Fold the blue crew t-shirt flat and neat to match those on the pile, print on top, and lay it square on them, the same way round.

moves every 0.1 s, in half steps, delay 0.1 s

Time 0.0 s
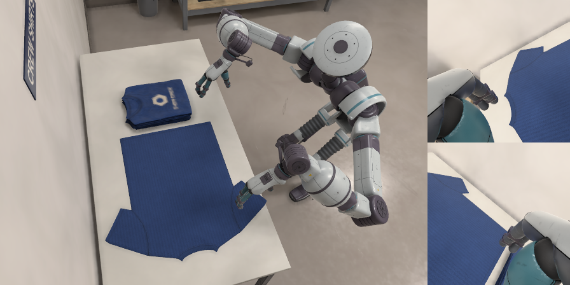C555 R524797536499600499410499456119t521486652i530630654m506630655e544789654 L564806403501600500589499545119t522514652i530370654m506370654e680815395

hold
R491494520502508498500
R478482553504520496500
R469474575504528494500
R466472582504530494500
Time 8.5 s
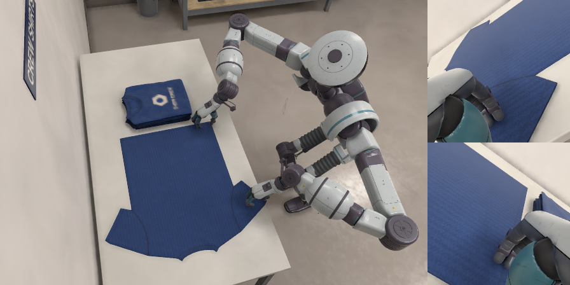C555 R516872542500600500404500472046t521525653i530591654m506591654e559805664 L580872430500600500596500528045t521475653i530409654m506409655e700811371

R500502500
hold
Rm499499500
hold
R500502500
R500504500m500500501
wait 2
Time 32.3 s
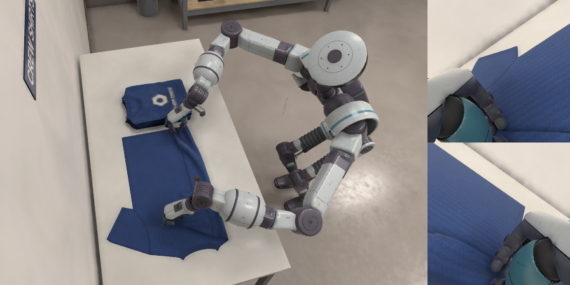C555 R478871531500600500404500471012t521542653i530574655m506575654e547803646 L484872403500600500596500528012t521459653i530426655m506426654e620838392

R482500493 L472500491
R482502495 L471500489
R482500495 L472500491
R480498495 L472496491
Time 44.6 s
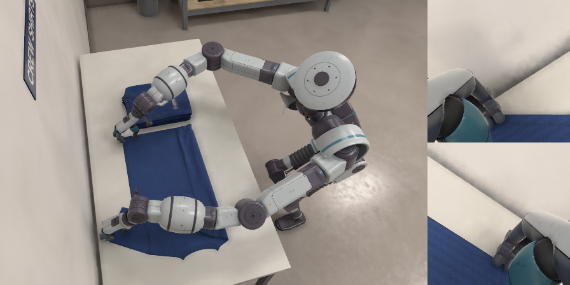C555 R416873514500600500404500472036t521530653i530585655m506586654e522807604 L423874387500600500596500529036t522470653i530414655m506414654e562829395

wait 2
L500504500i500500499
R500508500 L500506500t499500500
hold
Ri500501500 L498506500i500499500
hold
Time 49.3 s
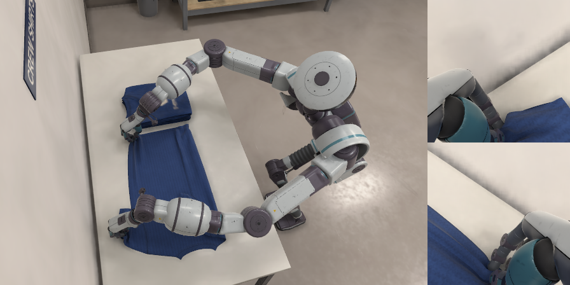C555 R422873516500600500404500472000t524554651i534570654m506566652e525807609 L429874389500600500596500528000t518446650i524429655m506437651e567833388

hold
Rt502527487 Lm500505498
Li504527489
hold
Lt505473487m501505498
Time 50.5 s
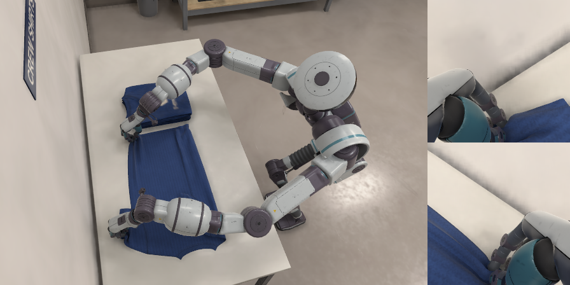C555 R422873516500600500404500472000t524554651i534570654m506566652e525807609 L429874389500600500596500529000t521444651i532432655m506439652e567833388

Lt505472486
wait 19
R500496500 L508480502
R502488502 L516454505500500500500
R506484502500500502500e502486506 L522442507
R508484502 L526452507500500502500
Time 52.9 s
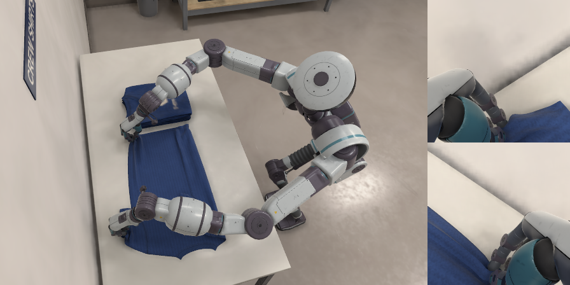C555 R422872516500600500404500472000t524554651i534570654m506566652e525806609 L431869389499600500596501529000t521444651i532432655m506439652e569832386

R508486502500500502500 L526458509500500502500
R506492502500500502500 L528464507500500502500
R506492502498500504500 L529466511498500504500
R508490504498500504500 L532466509498500504500e525496469
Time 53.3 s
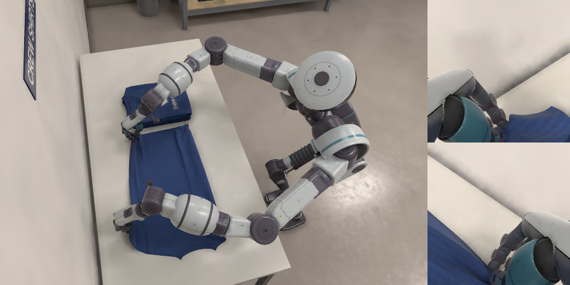C555 R424869516498600500404498472000t524554651i534570654m506566652e526804611 L436860391497600499596503529000t521444651i532432655m506439652e573832381

R510488504498500504500 L537464512498502504500e527496469
R510490504498500506500 L538462510500500504500e529496469
R510490502498500506500 L539466512500500504500
R510492504498500506500 L538466510498500506500
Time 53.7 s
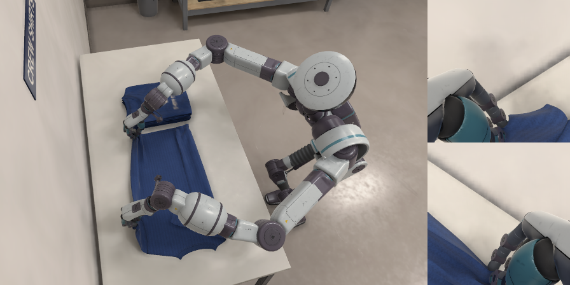C555 R426867517494600498404494472000t524554651i534570654m506566652e527804614 L444852393493600498596507529000t521444651i532432655m506439652e579831374

R510490504498500506500 L541468512498500506500
R512492505498500506500 L543468512498500506500
R512490503498500506500 L545468514498500506500
R512492503498498506500 L545472514498500506500
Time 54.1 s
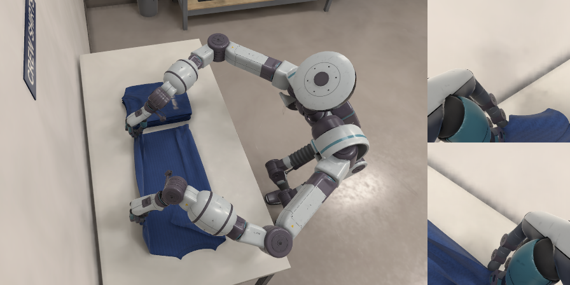C555 R428865518489599497405489472000t524554651i534570654m506566652e529804618 L452845396488599496595513528000t521444651i532432655m506439652e585832368

R512492503496500506500 L545474514498500506500
R512494503496500506500 L545476514498500508500e533498475
R512496503498500506500 L547480514498500508500e537498472
R512496505498500508500 L549488514498500506500
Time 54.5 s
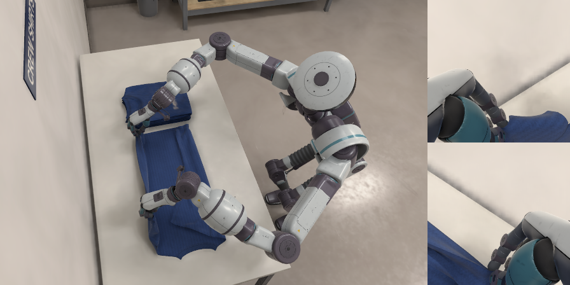C555 R430863518485599495405484472000t524554651i534570654m506566652e532804622 L461840399481598494594519528000t521444651i532432655m506439652e592833363

R512498503498500508500 L547496514498500506500
R512500503496500508500 L545504514498500508500
R512502503496500506500 L545512514498500508500
R512502505498500506500 L547518514498500506500
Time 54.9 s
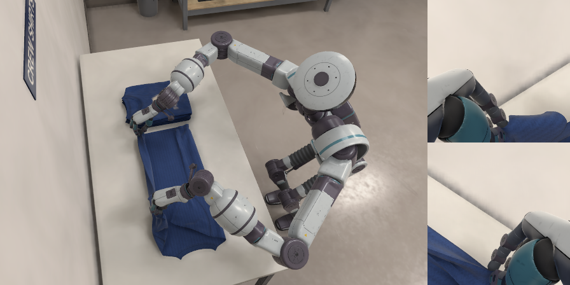C555 R433863519479597494406478472000t524554651i534570654m506566652e534805625 L471839401475597493593526528000t521444651i532432655m506439652e600835358

R512502503498500508500 L547520514498500506500
R512504503498500508500 L545522514498500508500e543512482
R510506504498500506500 L543526514498500508500
R510506504498500506500 L543528512498502506500
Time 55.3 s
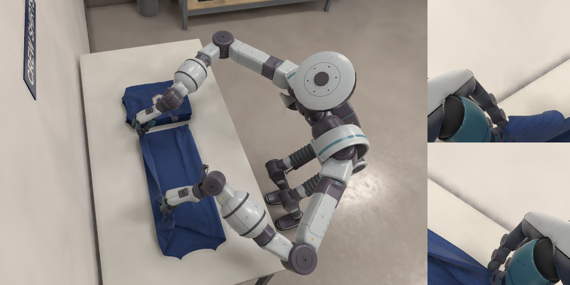C555 R435863520474596492408473473000t524554651i534570654m506566652e536807628 L481843404470595491591532528000t521444651i532432655m506439652e609838354

R510508504498500506500 L541530512498502506500
R510506504498500506500 L541528512498500506500
R510506504498500506500 L539530512498500506500
R510506504498500506500 L537530512498500504500
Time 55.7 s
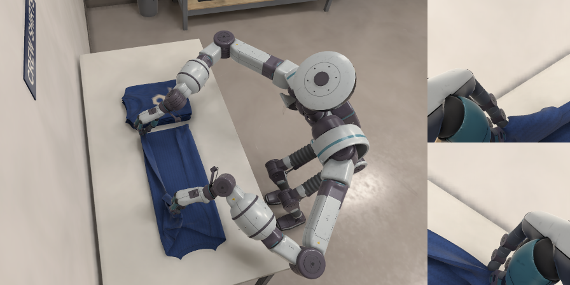C555 R437864520469595491409468473000t524554651i534570654m506566652e538809631 L489849407465593490589536527000t521444651i532432655m506439652e618842351

R508508504498500504500 L534532510498500504500
R508508502498500504500 L532532511498500504500e534508491
R508508502498500504500 L530532509498500504500e532506493
R508506504 L530532509e528508495
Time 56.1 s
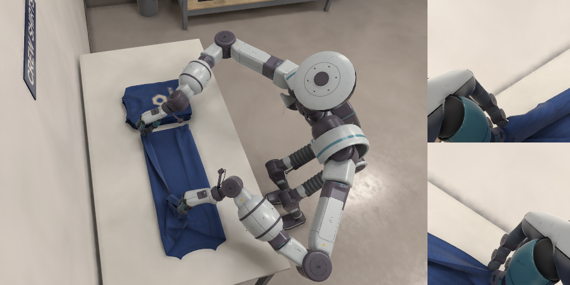C555 R439866521466594490410465473000t524554651i534570654m506566652e540810633 L496855409462592489588540526000t521444651i532432655m506439652e625845349

R508506504498500502500 L526534509500500502500e528512497
R506508502 L524538509500500502500e528514497
R504512502500500502500 L522546507500500502500e528516499
R504512502 L520552505e526518501
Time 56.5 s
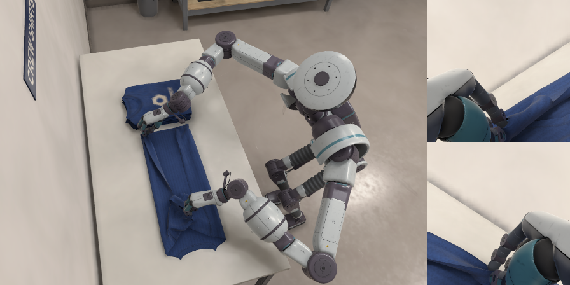C555 R440867521465593489411463474000t524554651i534570654m506566652e541811634 L502863411460591488587542526000t521444651i532432655m506439652e631847348

R504508502 L512536503e516512501
hold
hold
hold
hold
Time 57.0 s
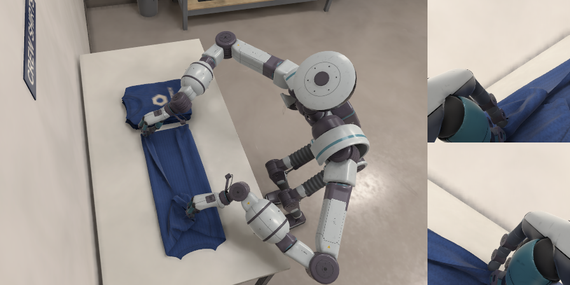C555 R441868522464593489411463474000t524554651i534570654m506566652e541812634 L504869411460591488587542526000t521444651i532432655m506439652e635849348

hold
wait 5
R500500500502500494500 L500498500502500494500t505473487
R500500500503500488500t501520492i495482493m500495498 L500498500505500486500t504479491i497520491m500503498
R498500500505500486500t499503498i496493497m500502500 L500498498505500480500t502497498i497507496m500495501
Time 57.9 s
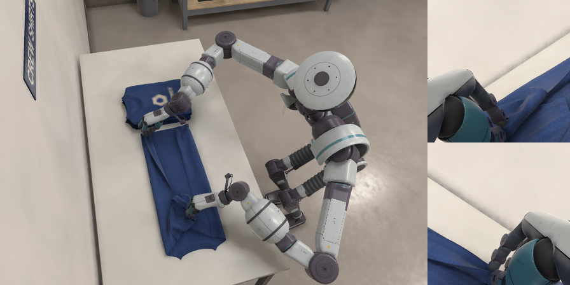C555 R441868522467594490410465474000t524554651i534570654m506566652e541812634 L504868411463592489588539526000t521444651i532432655m506439652e634849348

R500500500505500486500t498493502i497499500m500505502 L500498500505500480500t501507502i497501499m500493503
R500498500505500484500t499487503i499504500m500509502e489478488 L500498500507500480500t501513503i497497500m500490503
R502496500505500484500i499502500m500506502 L502498500507500480500i498499499m500494502
R502496500505500484500t500492501i500505500m500506500 L504500498507500476500t501511501i499495499m500494500
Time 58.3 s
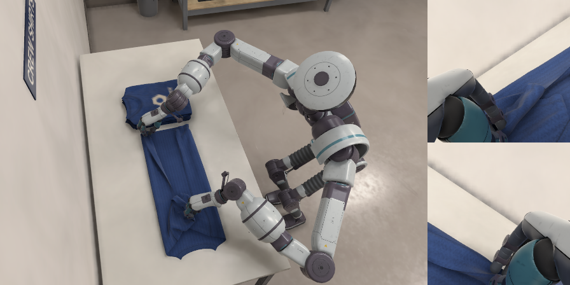C555 R441869522477597494407476472008t521545653i530572655m506573655e539808632 L505869411477597493593524528002t521453653i530430655m506430654e629847349

R504500502505500482500t500499500i500501500m500500499 L504502500509500472500t500502500i500499500m500499500
R506502502505500482500t500498500i500504500m500502500 L504504500509500470500t500502500i501496501m500496500
R506502500505500482500t500499500i500501500m500501500 L504502500509500470500e462482508
R506500502505500482500t500496500i500504500m500504500 L504502500509500468500t500505500i500494500m500494500
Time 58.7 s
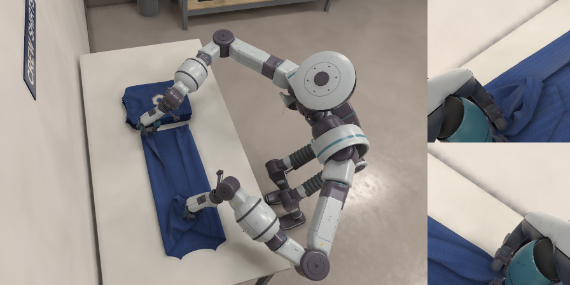C555 R443869522490599497405489472015t521540654i530576655m506576654e537805629 L507869411496600499596504528012t522458653i530426655m506426654e623845350

R506498502505500482500t500495500i500505500m500505500 L506502502509500470500t500507500i500493500m500493500
R512500503505500488500 L514504503507500480500
R518500503502500494500 L522500505
R522500507502500496500 L528500507500500498500
